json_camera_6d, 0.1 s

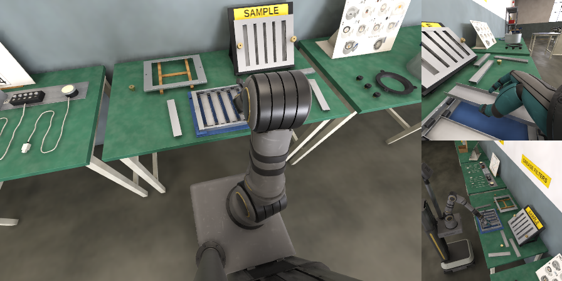R 195 -211 744, -12 -29 95, 99 -14 8, 19, tips 13 18 104, 13 61 105, 6 37 54. Base. Camera 602, 0 -50 -86
{"arm": {"position": [0.195, -0.211, 0.744], "rotation": [-0.112, -0.948, -0.299, 0.986, -0.143, 0.085], "gripper": 0.019, "thumb": [0.013, 0.018, 0.104], "index": [0.013, 0.061, 0.105], "middle": [0.006, 0.037, 0.054]}, "base": [0.000, 0.000, 0.000]}

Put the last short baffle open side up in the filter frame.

{"arm": {"position": [0.186, -0.202, 0.761], "rotation": [-0.145, -0.943, -0.298, 0.977, -0.184, 0.109], "gripper": 0.004, "thumb": [0.014, 0.030, 0.102], "index": [0.014, 0.049, 0.103], "middle": [0.006, 0.037, 0.054]}, "base": [0.000, 0.000, 0.000]}
